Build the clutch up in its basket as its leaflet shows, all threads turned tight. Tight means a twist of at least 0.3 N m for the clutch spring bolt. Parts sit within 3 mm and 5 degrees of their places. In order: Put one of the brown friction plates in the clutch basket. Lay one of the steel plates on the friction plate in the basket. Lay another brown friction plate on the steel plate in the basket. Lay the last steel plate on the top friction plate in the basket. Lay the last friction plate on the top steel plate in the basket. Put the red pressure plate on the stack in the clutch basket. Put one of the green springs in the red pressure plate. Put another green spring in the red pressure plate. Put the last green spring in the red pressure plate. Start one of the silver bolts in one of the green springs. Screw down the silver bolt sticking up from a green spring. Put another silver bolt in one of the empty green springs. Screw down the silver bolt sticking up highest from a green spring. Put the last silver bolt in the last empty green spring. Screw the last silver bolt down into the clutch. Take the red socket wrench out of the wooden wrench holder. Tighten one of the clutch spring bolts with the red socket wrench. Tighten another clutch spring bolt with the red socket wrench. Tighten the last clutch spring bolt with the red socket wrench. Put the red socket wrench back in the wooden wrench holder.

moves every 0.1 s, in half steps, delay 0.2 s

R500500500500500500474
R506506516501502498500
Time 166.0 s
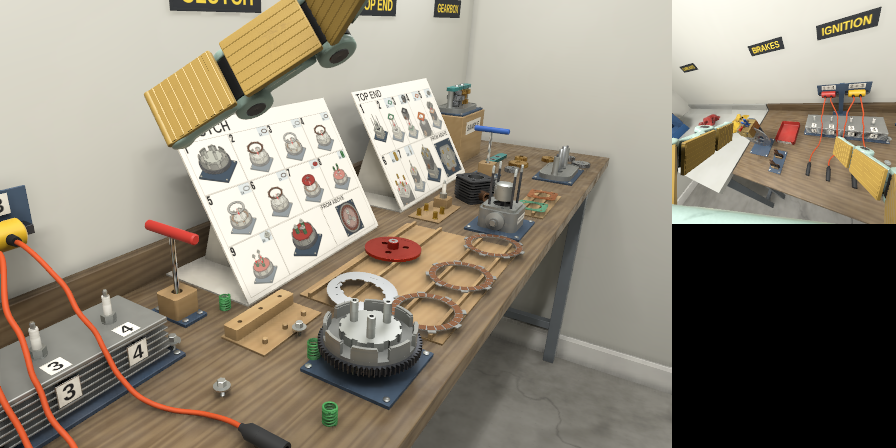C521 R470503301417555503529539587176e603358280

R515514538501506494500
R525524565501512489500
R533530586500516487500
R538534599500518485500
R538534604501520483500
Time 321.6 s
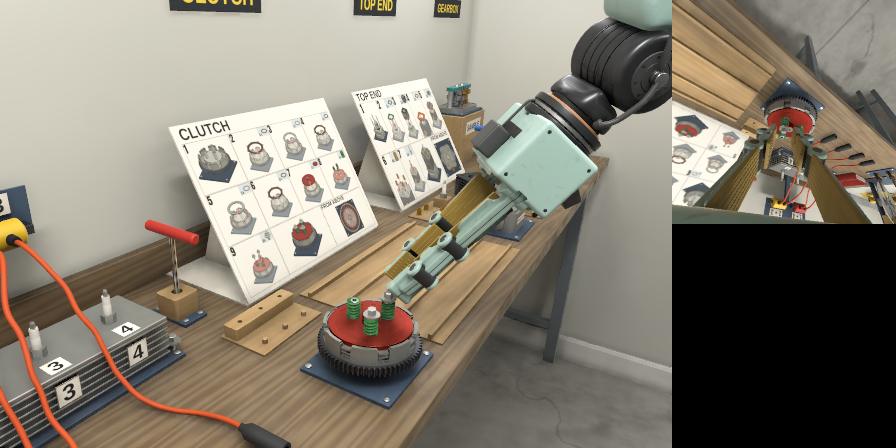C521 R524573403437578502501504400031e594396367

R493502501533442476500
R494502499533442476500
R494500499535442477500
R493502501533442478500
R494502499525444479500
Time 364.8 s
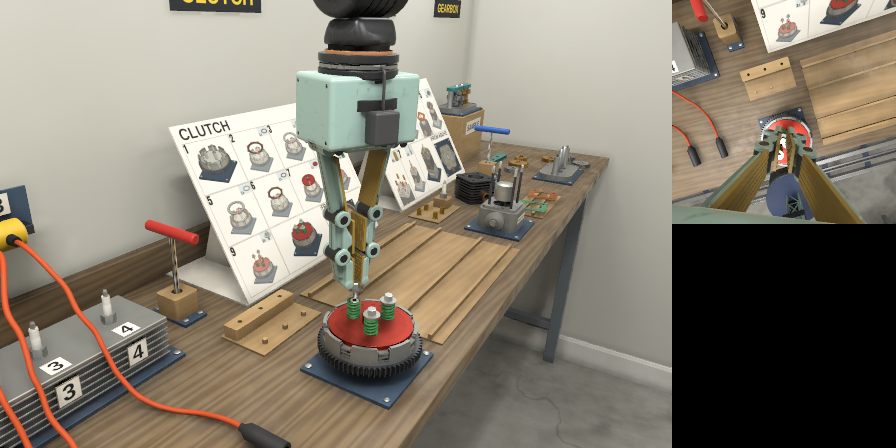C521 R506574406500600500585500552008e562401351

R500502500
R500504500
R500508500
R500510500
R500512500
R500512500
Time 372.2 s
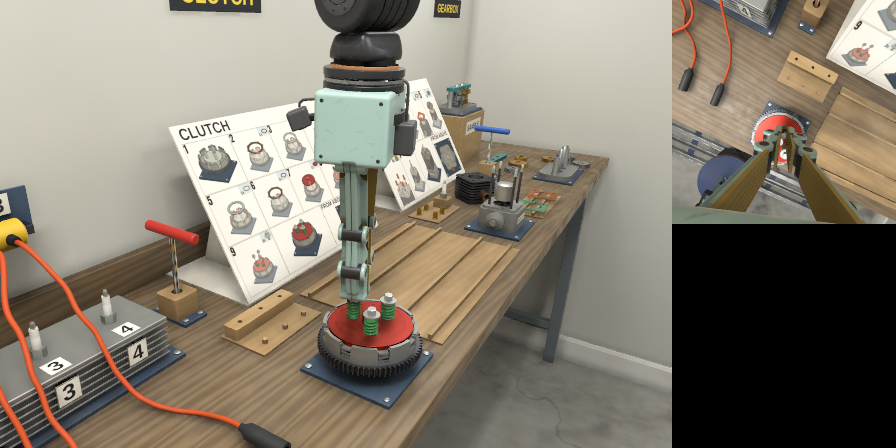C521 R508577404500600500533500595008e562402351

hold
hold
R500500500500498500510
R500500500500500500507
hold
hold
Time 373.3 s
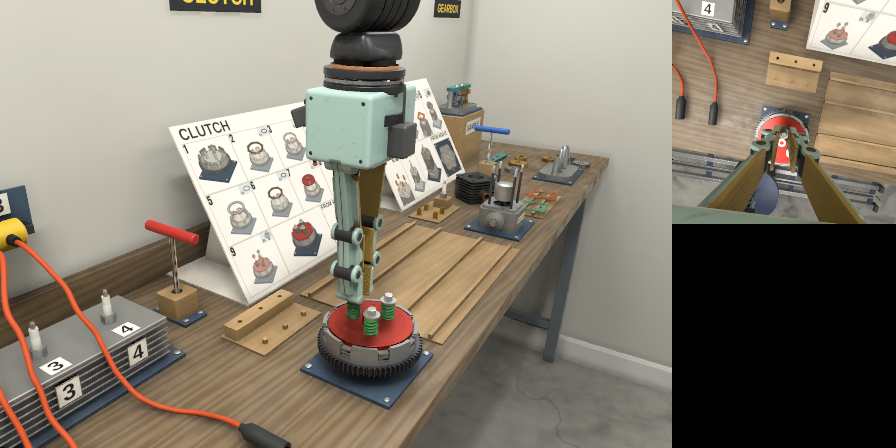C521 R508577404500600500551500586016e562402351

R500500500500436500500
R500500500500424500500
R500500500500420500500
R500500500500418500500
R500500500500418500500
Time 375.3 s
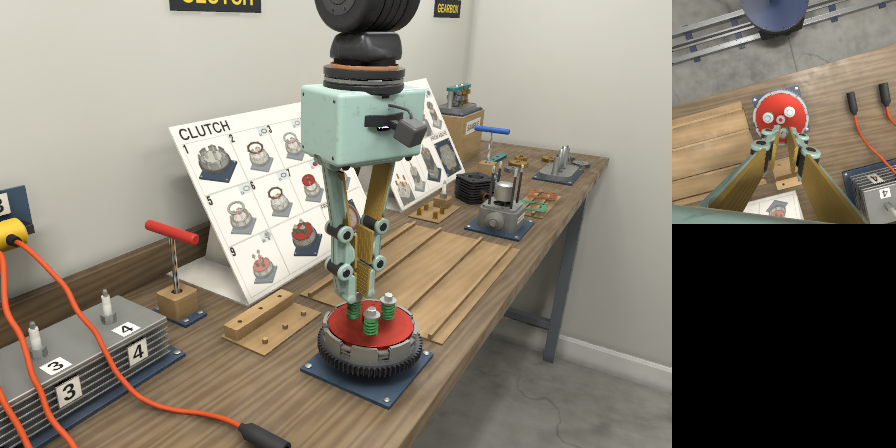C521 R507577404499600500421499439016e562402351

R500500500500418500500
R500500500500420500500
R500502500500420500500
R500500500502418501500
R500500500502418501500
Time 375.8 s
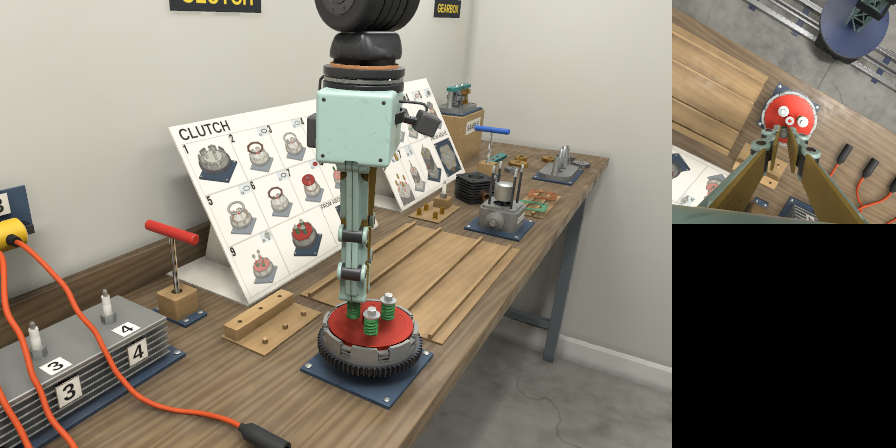C521 R507577404500600499478499402016e562402351

R500500500500420500500
R500500500500420500500
R500500500500418500500
R500500500500418500500
R500500500500420500500
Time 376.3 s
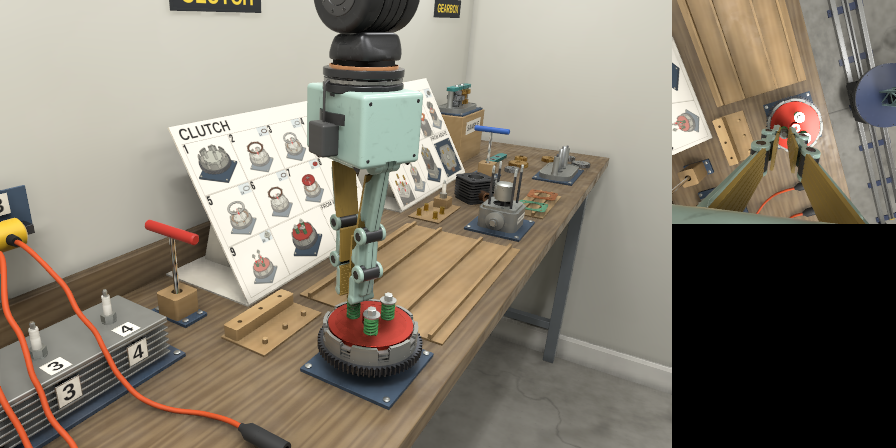C521 R507577404500600500559500419016e562402351

R500500500500420500500
R500500500502426501500
R500502500500438500484
R501498498500462500500
R499500502500486500500
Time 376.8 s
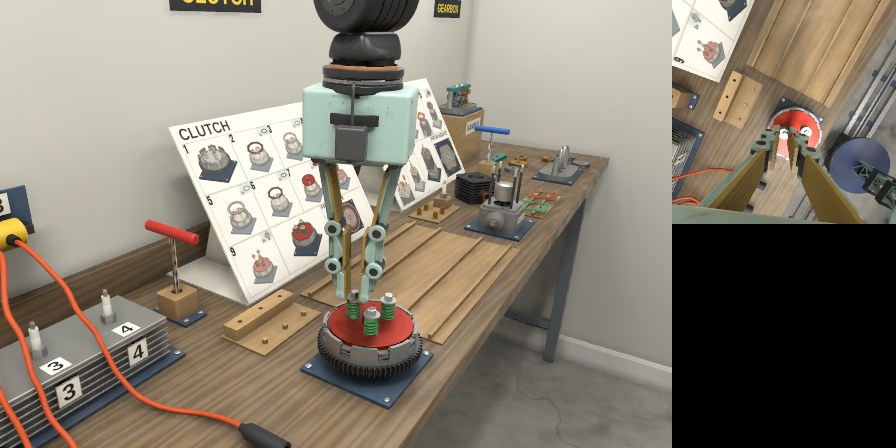C521 R507577404500600500598500482016e562402351

R500500500
hold
hold
R500500500500504500500
R500500500500524500500
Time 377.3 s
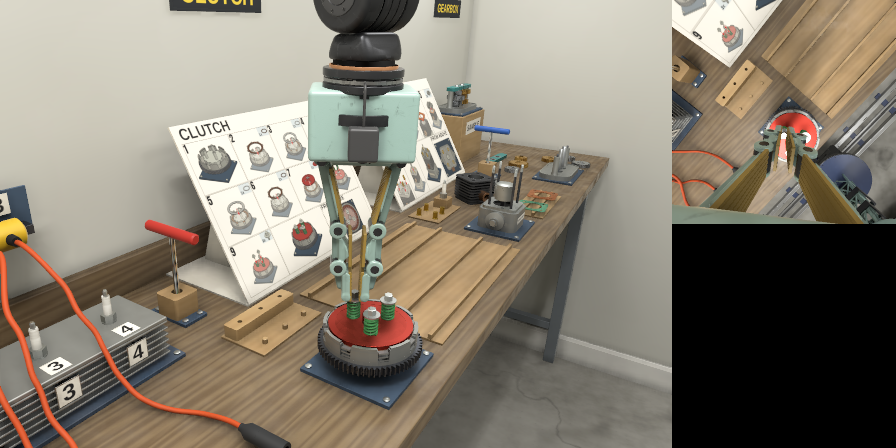C521 R508577404500600500600500499008e561402351

R500500500500550500500
R500500500500568500500
R500500500500576500500
R500500500500580500500
R500500500500580500500
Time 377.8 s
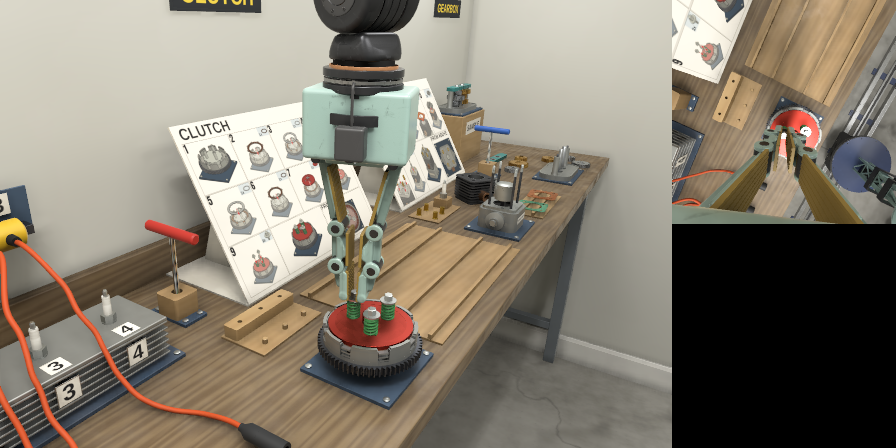C521 R508577404500600500594500467008e561402351

R500500500500580500500
R500500500500582500500
R500500500500582500500
R500500500500580500500
R500500500500580500500
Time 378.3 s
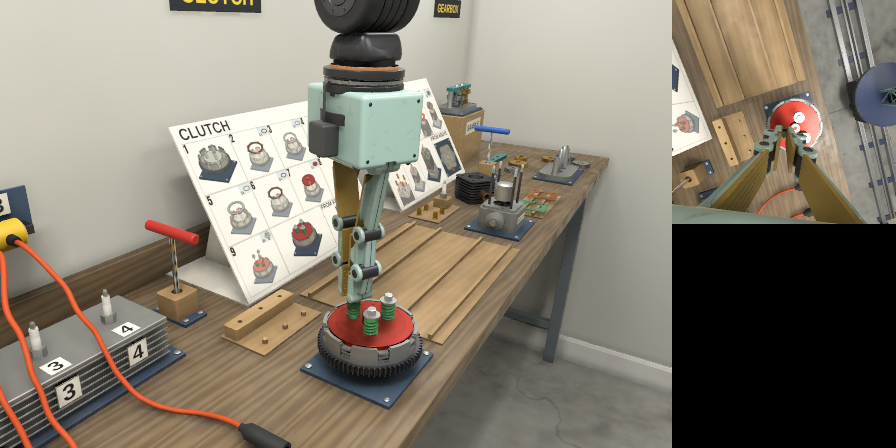C521 R508577404500600500545500411008e562402351

R500500500500582500500
R500500500500582500500
R500500500500580500500
R500500500500582500500
R500500500500582500500
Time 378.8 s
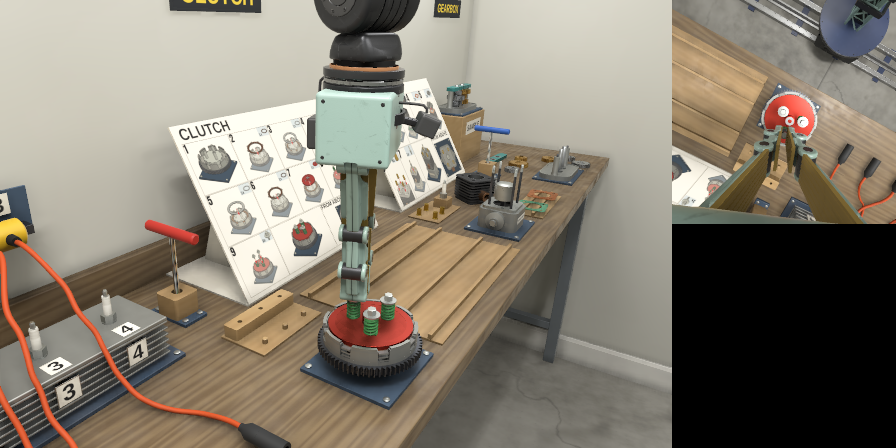C521 R508577404500600500470500405008e561402351

R500500500500580500500
R500500500500580500500
R500500500500582500500
R500500500500582500500
R500500500499580502500
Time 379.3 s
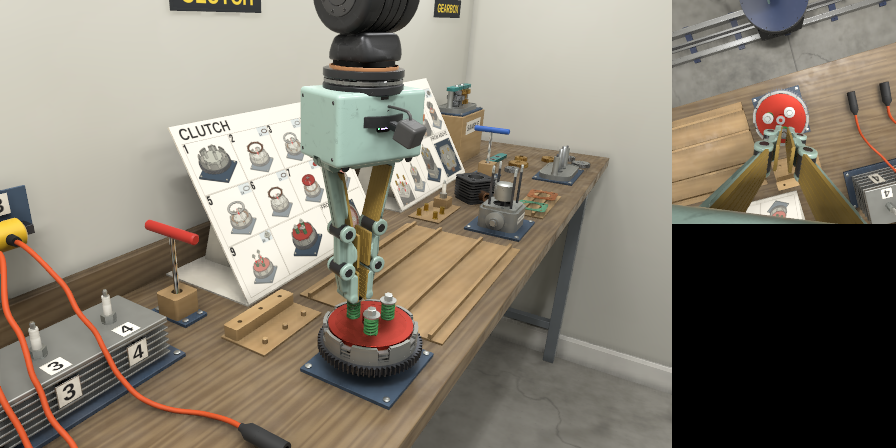C521 R508577404500600500416500446008e561402351

R500500500499580502500
R500500500500582500500
R500500500498582499500
R500500500500580500500
R500500500500580500500
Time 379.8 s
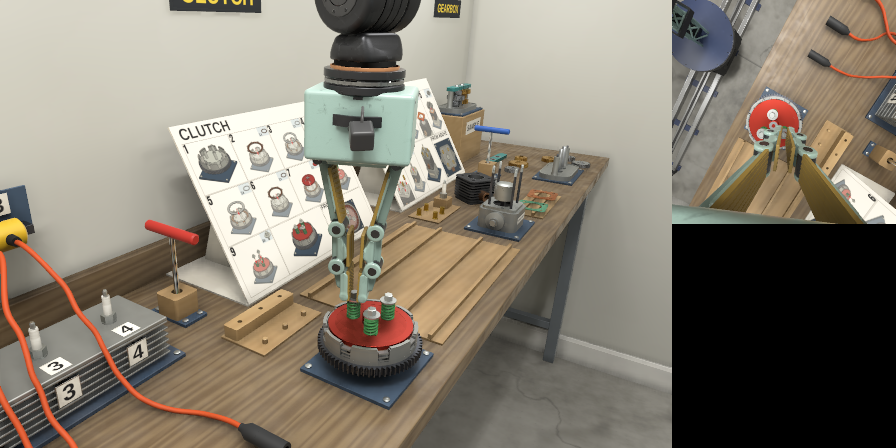C521 R508577404500600500404500528008e561402351

R500500500500582500500
R500500500499582502500
R500500500500580500500
R500500500500580500500
R500500500500582500500
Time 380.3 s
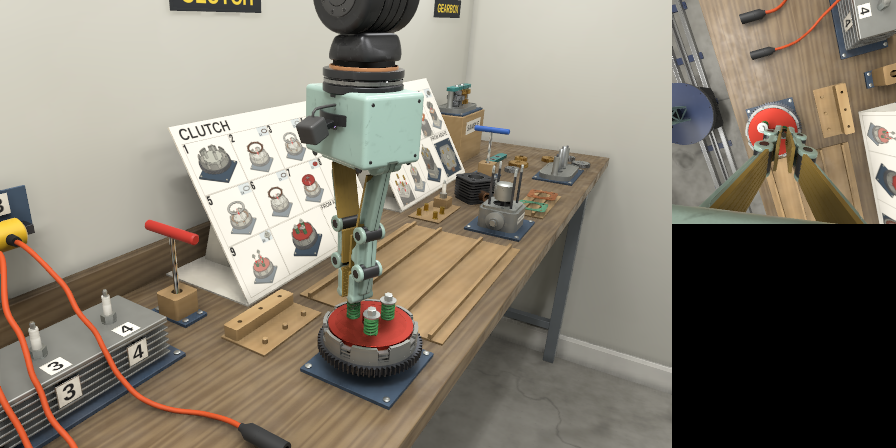C521 R508578404500600500451500587008e562402351

R500500500499582502500
R500500500500580500500
R500500500500572500500
R500500500500558500500
R500500500500534500500
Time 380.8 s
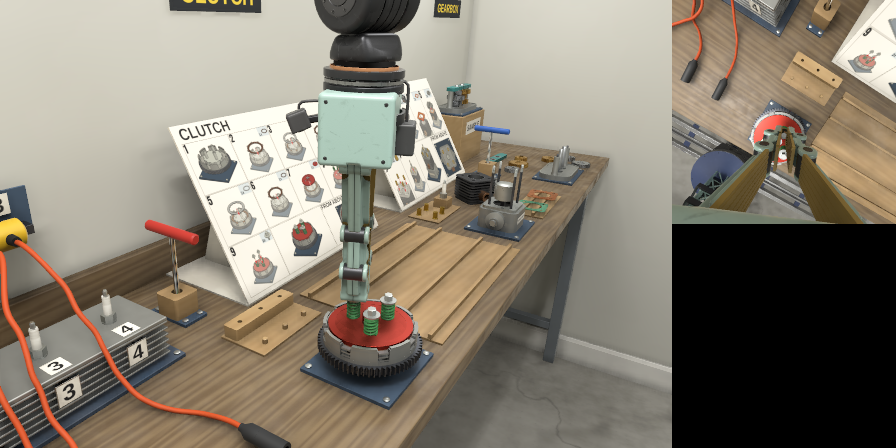C521 R508578404500600500525500597008e561402351

hold
hold
R500500500500500500510
R500500500500500500507
hold
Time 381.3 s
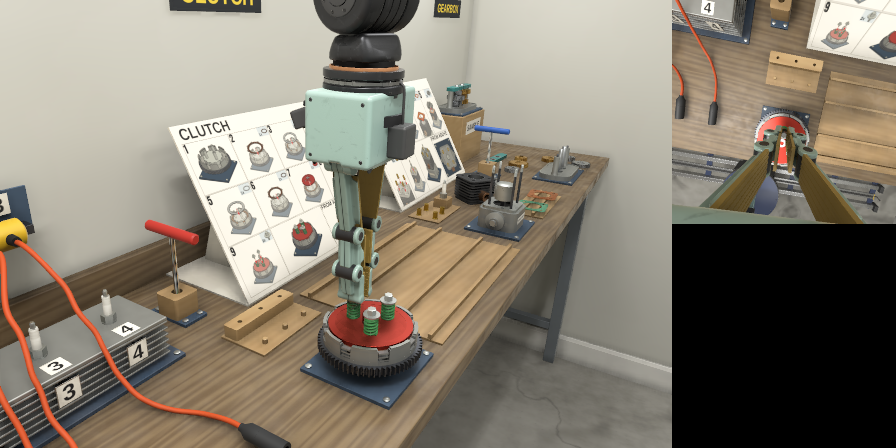C521 R508578404500600500551500586008e561402351

hold
hold
R500500500500482500500
R500500500500458500500
R500500500500438500500
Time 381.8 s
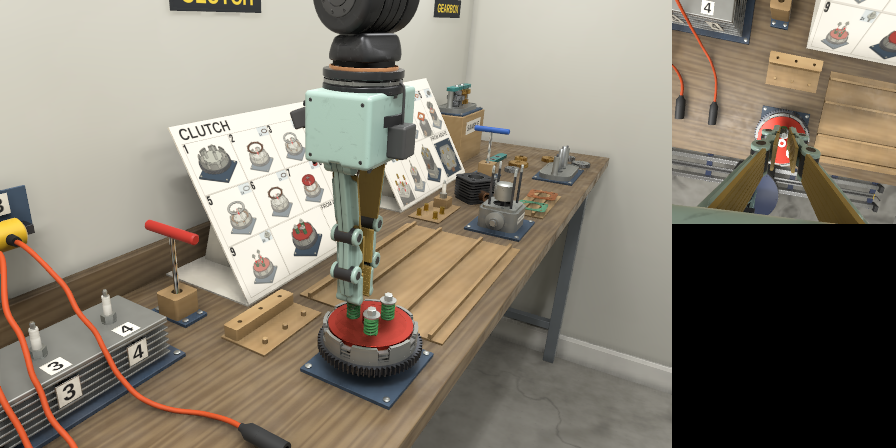C521 R508578404500600500551500586016e561402351

R500500500500424500500
R500500500500420500500
R500500500500420500500
R500500500500418500500
R500500500500418500500
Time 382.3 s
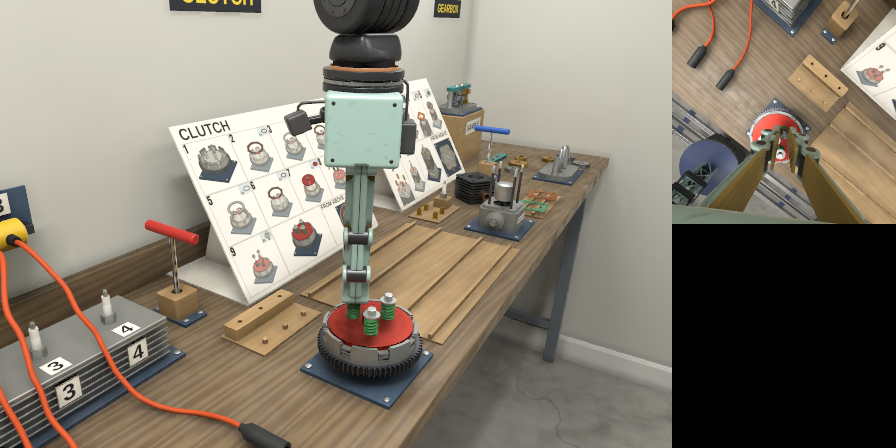C521 R508578404500600500495500600016e561402351

R500500500500418500500
R500500500500420500500
R500500500500420500500
R500500500500420500500
R500500500500420500500
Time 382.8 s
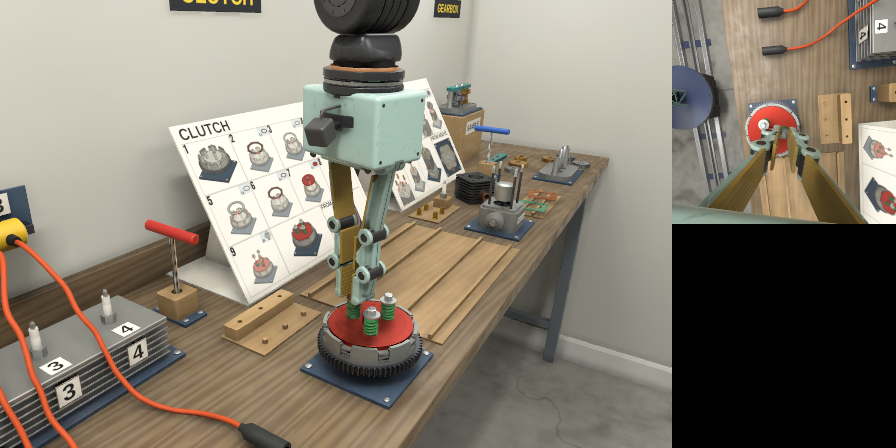C521 R508578404500600500426500568016e561402351

R500500500500418500500
R500500500500418500500
R500500500500420500500
R500500500500420500500
R500500500500420500500
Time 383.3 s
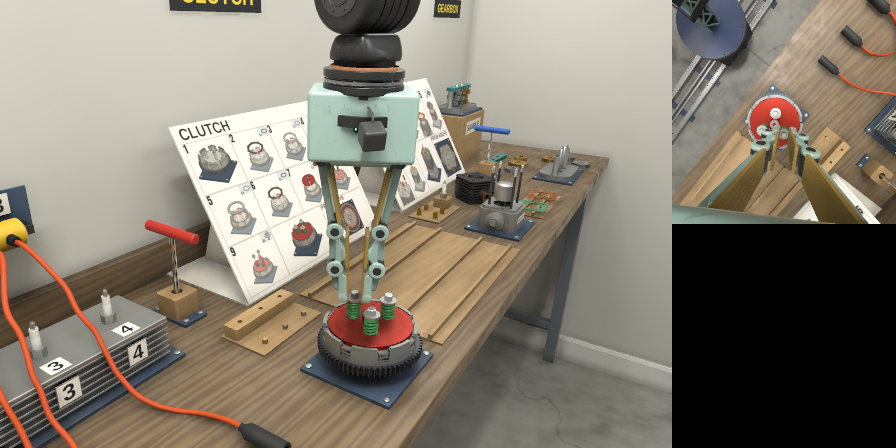C521 R508578404500600500400500497016e562402351

R500500500500418500500
R499500502500418500500
R499500502500420500500
R500500500500420500500
R500500500502420501500
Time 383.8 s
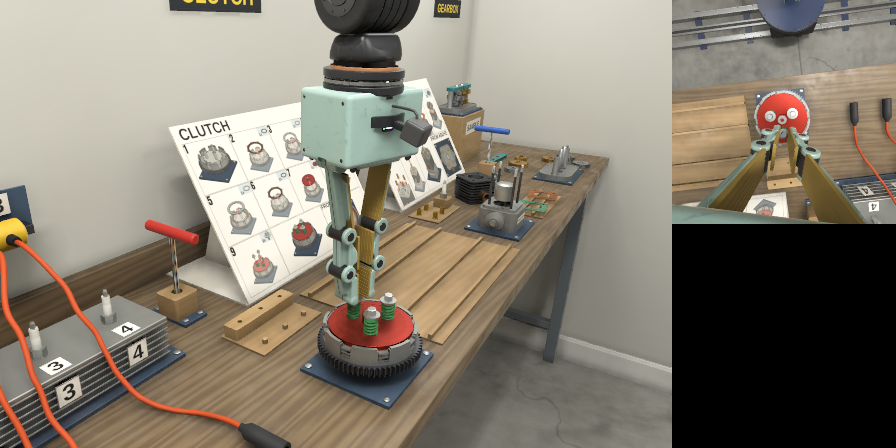C521 R507578404500600500431500428016e561402351

R500500500502418501500
R500500500500418500500
R500500500500420500500
R500500500500420500500
R500498500500418500500
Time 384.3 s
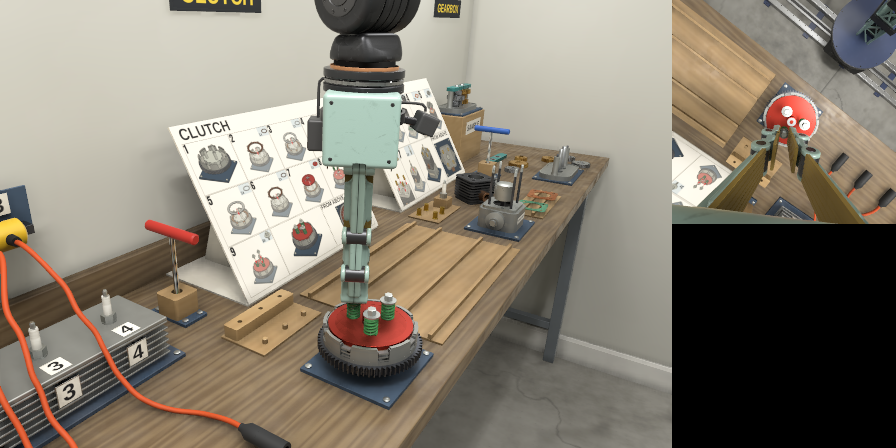C521 R507578404500600500501500400016e561402351

R500500500500418500500
R500500500500420500500
R500500500500420500500
R500500500502420501500
R500500500502420501500
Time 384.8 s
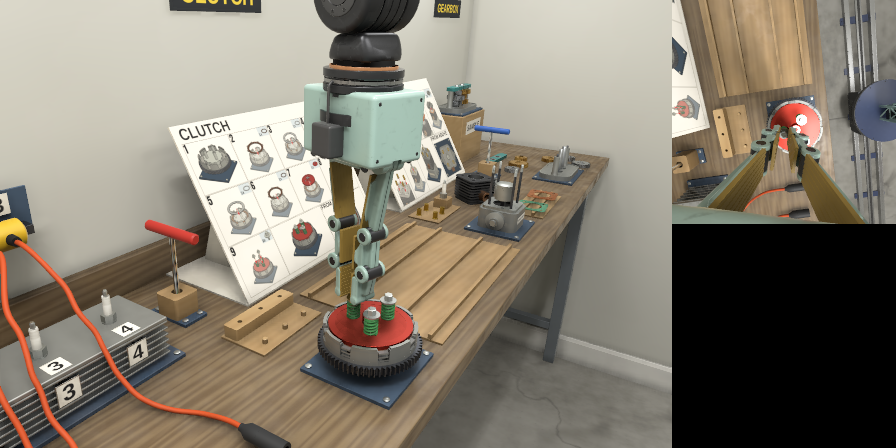C521 R507577404500600500570500429016e561402351

R500500500500426500500
R500500500500434500484
R500500500500458500500
R500500500500484500500
hold
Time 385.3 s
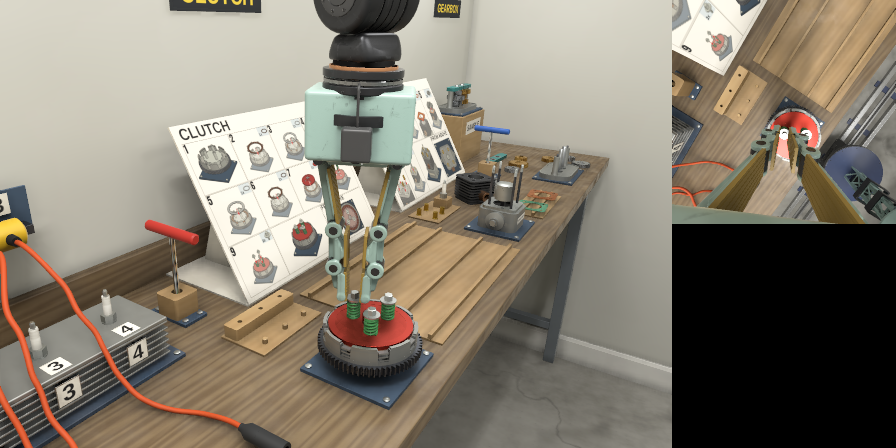C521 R507578404500600500600500492016e562402351

hold
hold
R500500500500502500500
R500500500500522500500
R500500500500548500500
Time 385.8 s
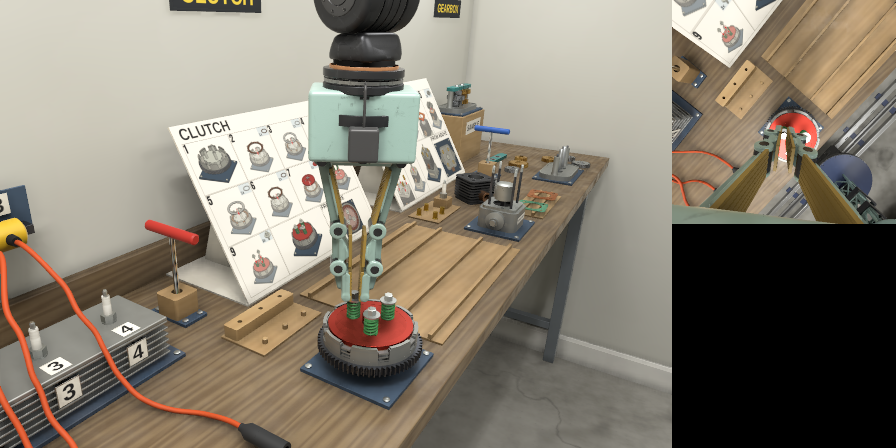C521 R508577404500600500600500499008e561402351

R500500500500566500500
R500500500500576500500
R498500499500580500500
R498500499500580500500
R500500500500580500500
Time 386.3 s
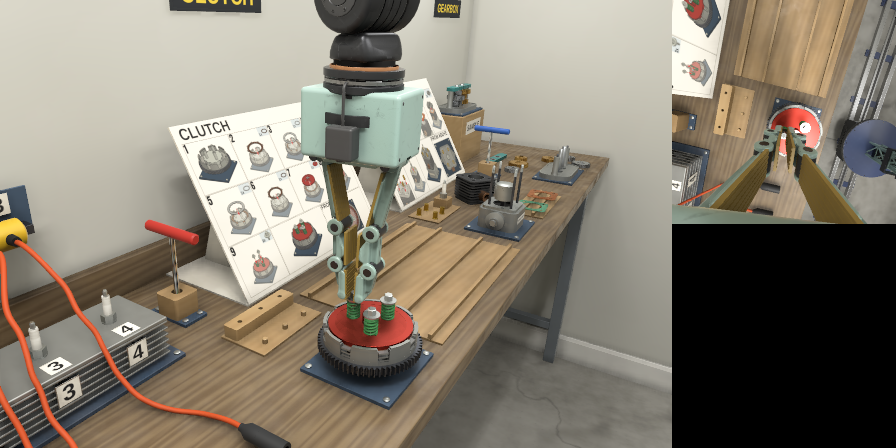C521 R508577404500600500585500448008e562402351

R500500500500580500500
R500500500500582500500
R498500499500582500500
R498500499500580500500
R500500500500580500500
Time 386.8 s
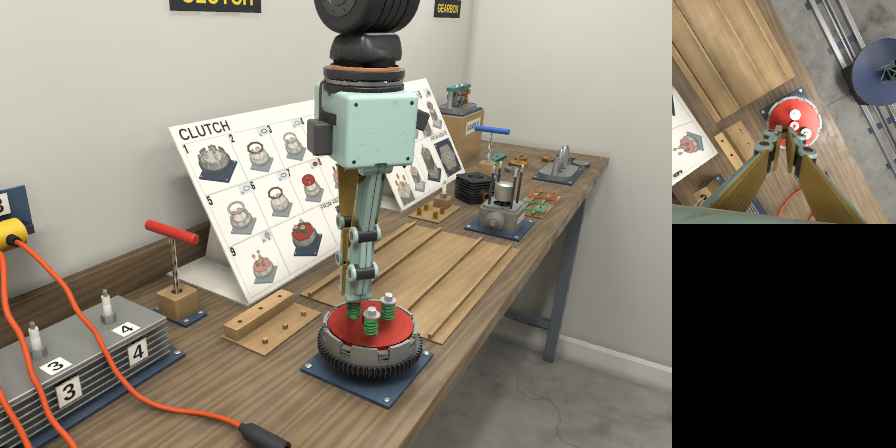C521 R508577404500600500524500403008e561402351

R500500500500582500500
R500500500500582500500
R498500499499580502500
R500500500499580502500
R499500502500582500500
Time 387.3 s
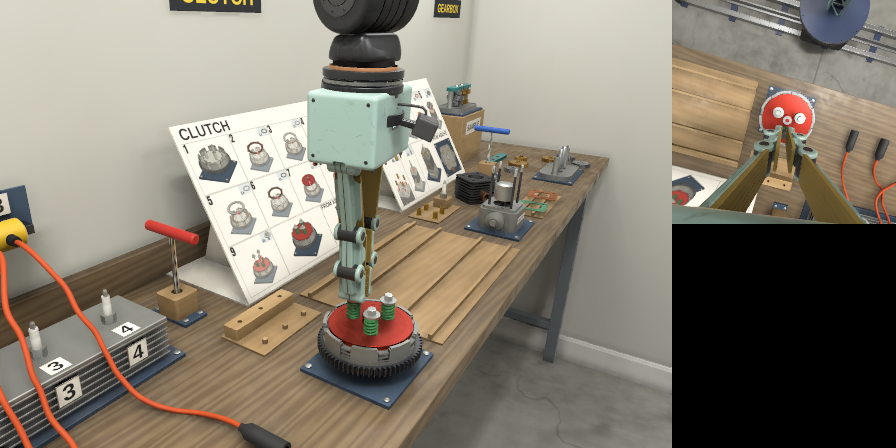C521 R508578404500600500450500413008e561402351

R499500502500582500500
R497500501500582500500
R500500500499580502500
R500500500499580502500
R499500502500582500500
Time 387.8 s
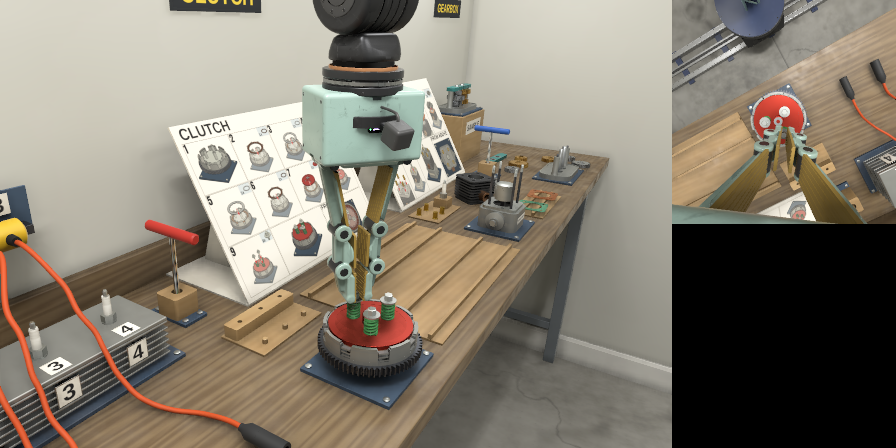C521 R508578404500600500404500473008e561402351

R499500502500582500500
R500500500500580500500
R500500500500580500500
R500500500500580500500
R500500500500582500500
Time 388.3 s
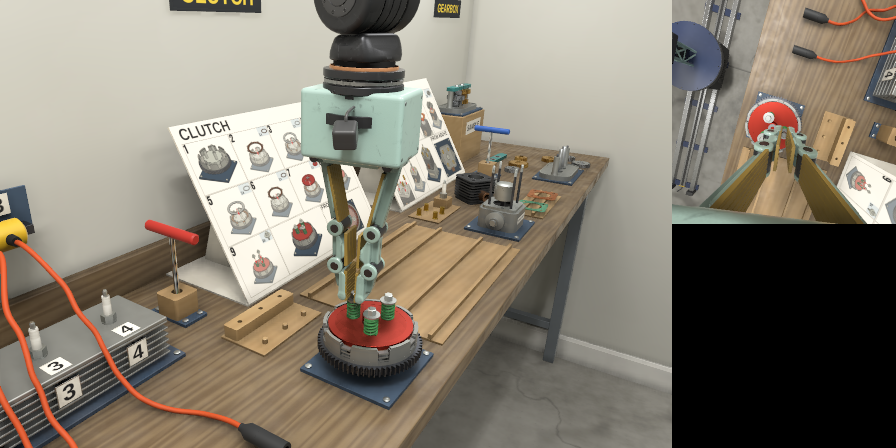C521 R508578404500600500412500548008e561402351

R500500500500582500500
R500500500500580500500
R500500500500580500500
R500500500500582500500
R500500500500582500500
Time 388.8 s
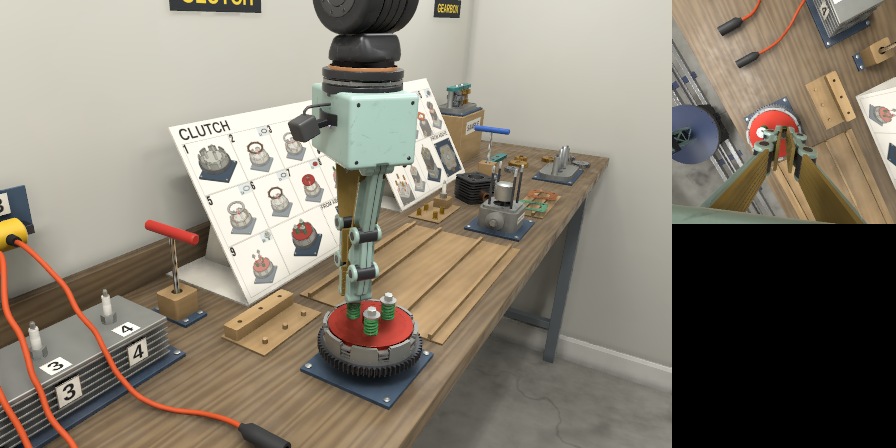C521 R508578404500600500463500593008e561402351

R500500500500580500500
R500500500500572500500
R500500500500562500500
R500500500500536500500
R500500500500512500500
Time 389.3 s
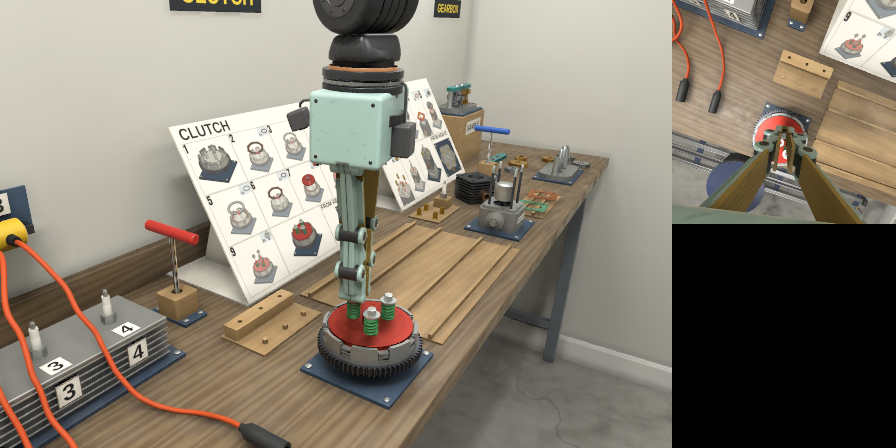C521 R508578404500600500541500591008e561402351

hold
hold
R500500500500500500510
R500500500500500500507
hold
hold
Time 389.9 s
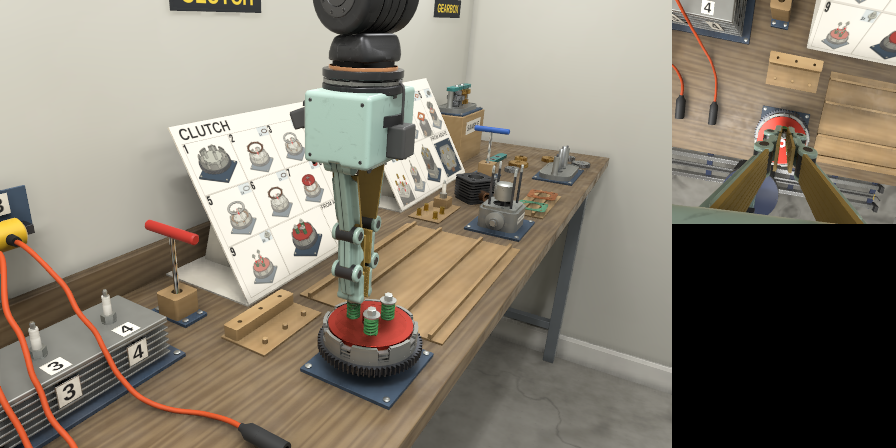C521 R508578404500600500551500586008e561402351

R500500500500486500500
R500500500500460500500
R500500500500438500500
R500500500500426500500
R500500500500420500500
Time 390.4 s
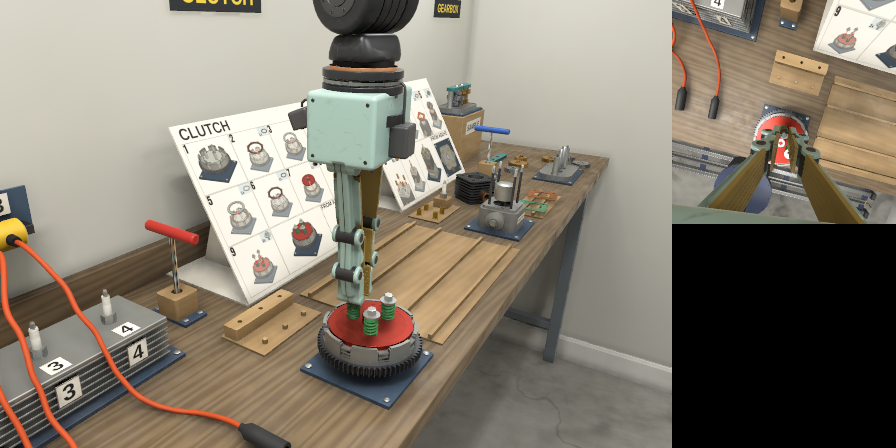C521 R508578404500600500539500592016e561402351

R500500500500420500500
R500500500500420500500
R500500500500418500500
R500500500500418500500
R500500500500420500500
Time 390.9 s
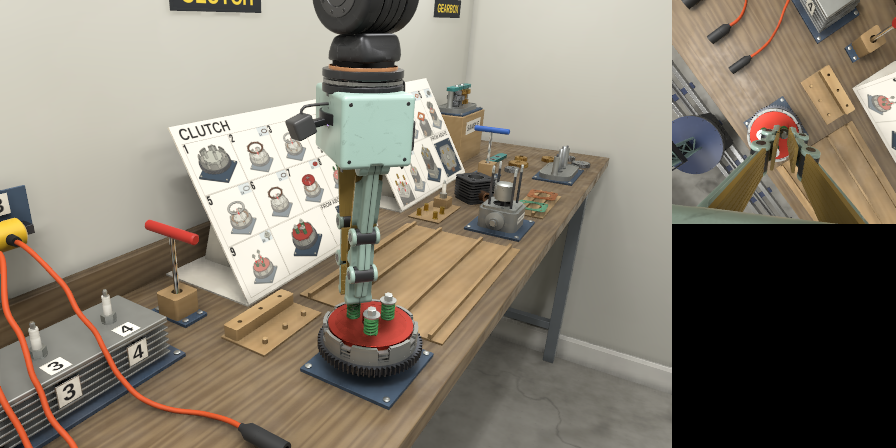C521 R508578404500600500474500597016e561402351

R500500500500420500500
R500500500500418500500
R500500500500420500500
R500500500500420500500
R500500500500418500500
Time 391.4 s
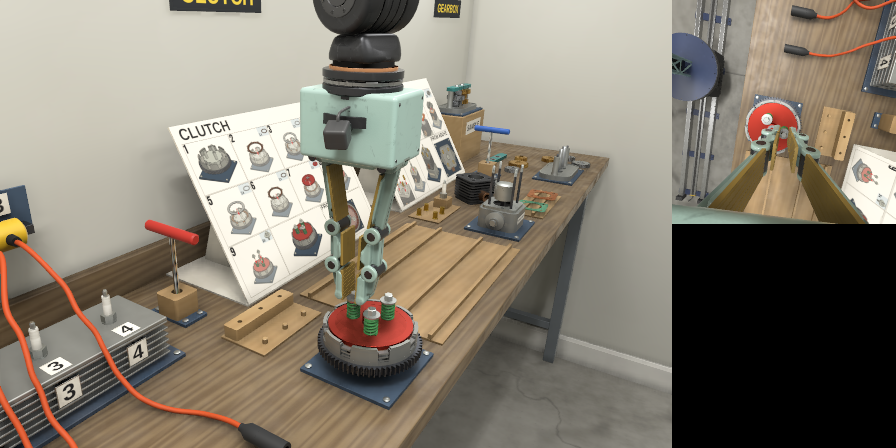C521 R508578404500600500410500543016e561402351

R500500500500418500500
R500500500500420500500
R500500500500420500500
R500500500500420500500
R500500500500418500500
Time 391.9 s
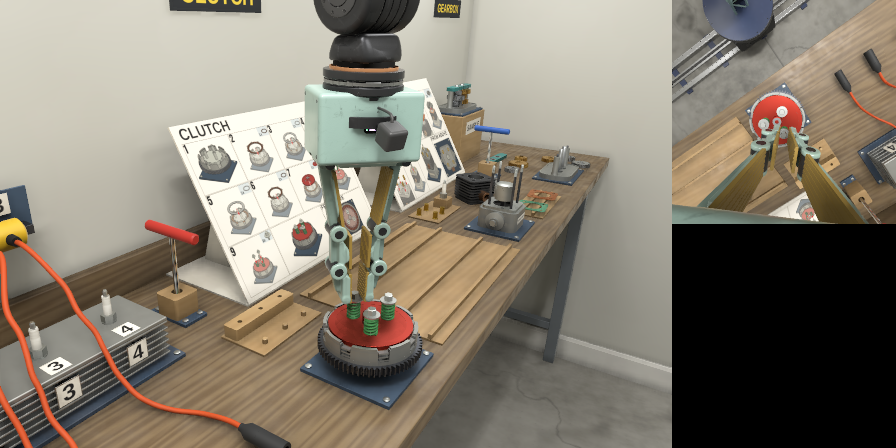C521 R507578404500600500403500476016e561402351

R500500500500418500500
R500500500500420500500
R500500500500420500500
R500500500500420500500
R500500500500418500500
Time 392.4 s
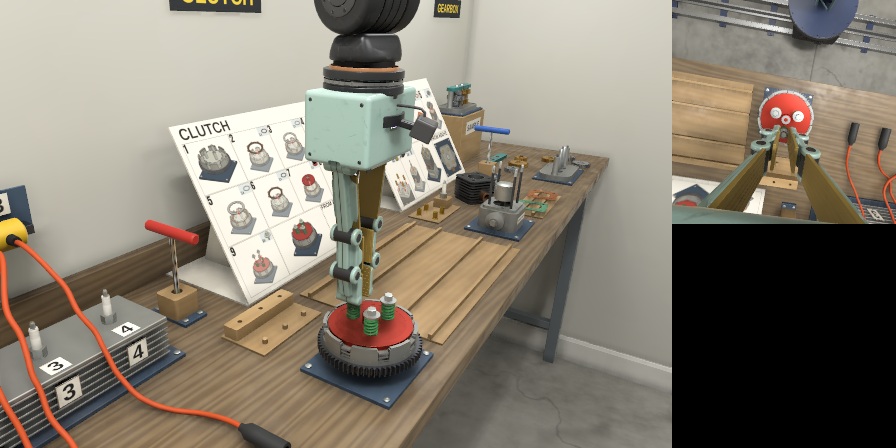C521 R507578404500600500454500411016e561402351

R500500500500418500500
R500500500500418500500
R500500500502420501500
R500500500502420501500
R500500500500420500500
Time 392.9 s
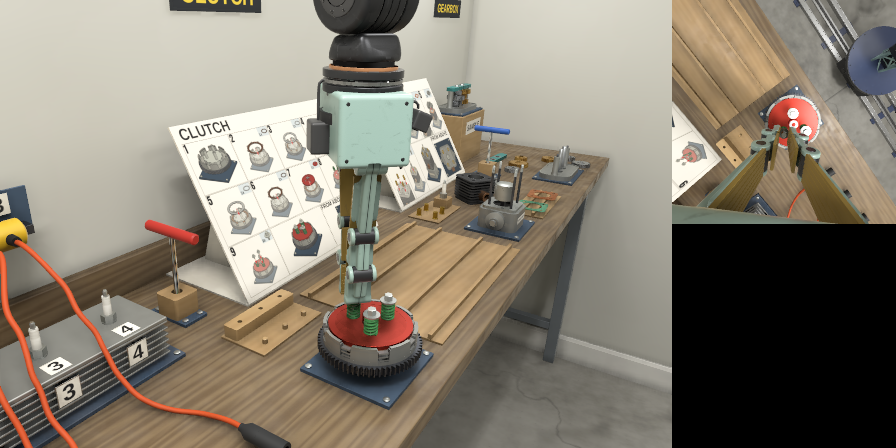C521 R507578404500600499529500404016e561402351

R500500500500420500500
R500500500500418500500
R500500500500418500500
R500500500500424500500
R500500500500434500484
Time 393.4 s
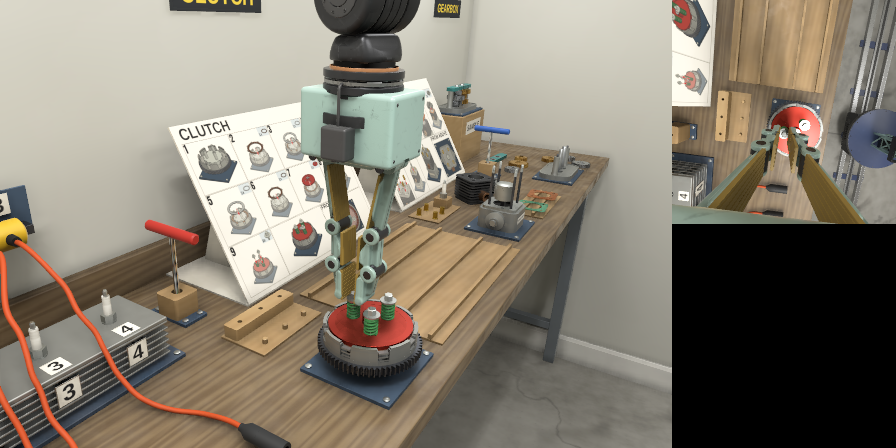C521 R508578404500600500584500445016e561402351

R500500500500456500500
hold
hold
hold
R500500500500520500500
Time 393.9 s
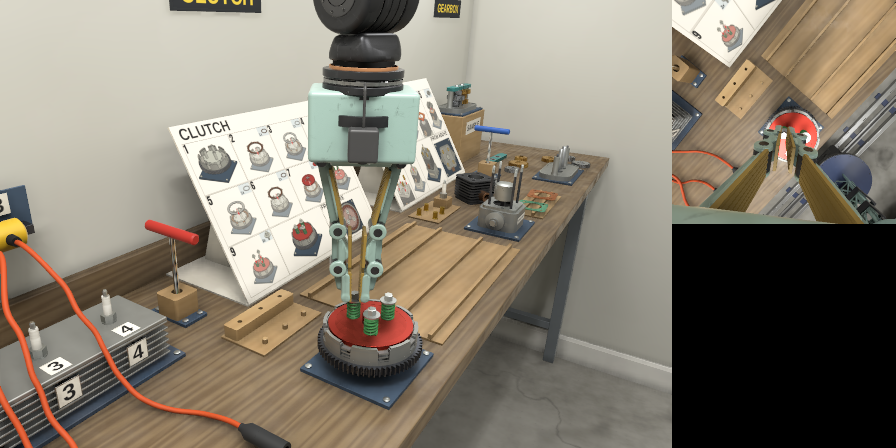C521 R508578404500600500600500499009e561402351

R500500500500544500500
R500500500500564500500
R500500500500576500500
R500500500500580500500
R500500500500582500500
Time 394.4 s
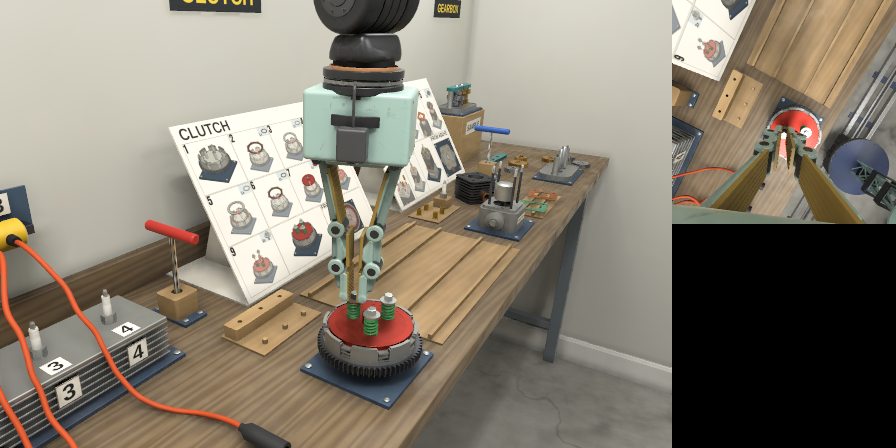C521 R508578404500600500595500470008e561402351

R500500500500582500500
R500500500500580500500
R500500500500580500500
R500500500500582500500
R500500500500582500500
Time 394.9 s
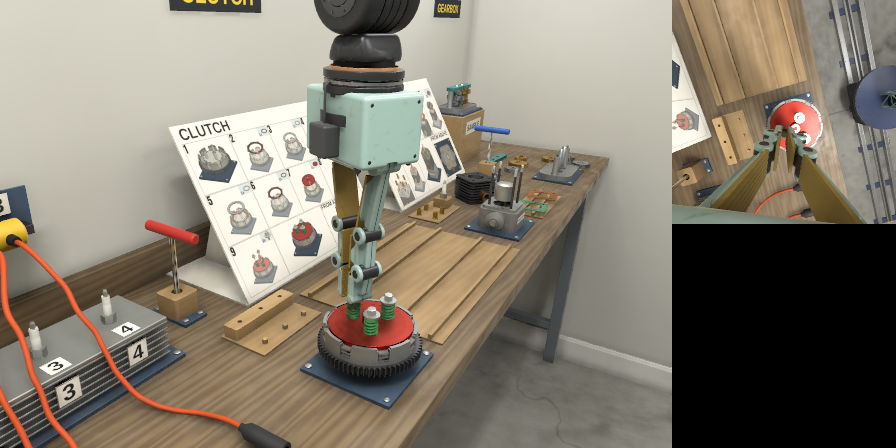C521 R508578404500600500548500412008e561402351

R500500500500582500500
R500500500500580500500
R500500500500580500500
R500500500500580500500
R500500500500582500500
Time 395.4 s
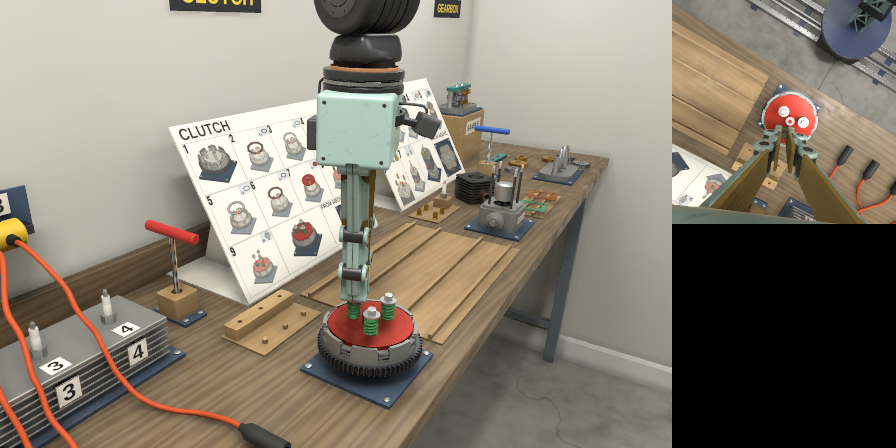C521 R508578404500600500480500402008e561402351

R500500500500582500500
R500500500500582500500
R500500500500580500500
R500500500500580500500
R500500500499582502500
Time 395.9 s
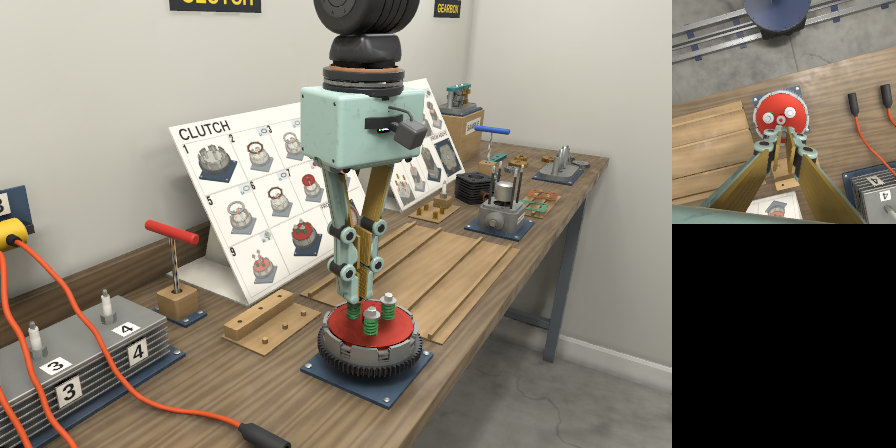C521 R508578404500600500413500450008e561402351

R500500500499582502500
R500500500500580500500
R500500500498580499500
R500500500500580500500
R500500500499582502500
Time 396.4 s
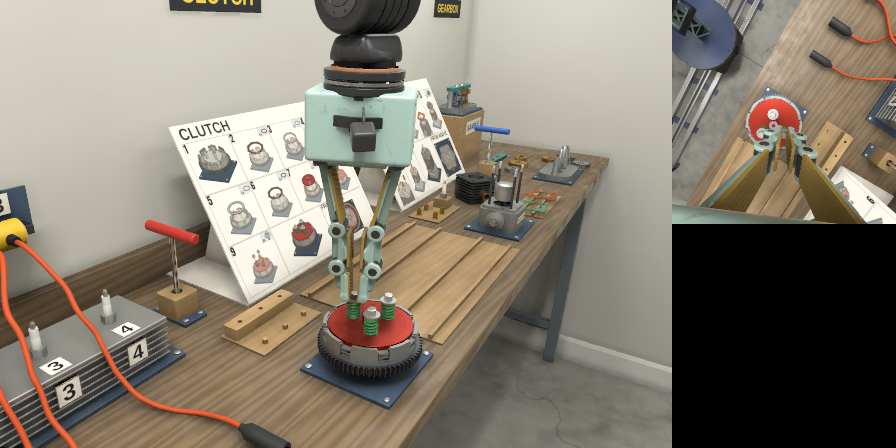C521 R508578404500600500402500518008e561402351

R498500499500582500500
R500500500500580500500
R498500499500580500500
R500500500499582502500
R498500499499582502500
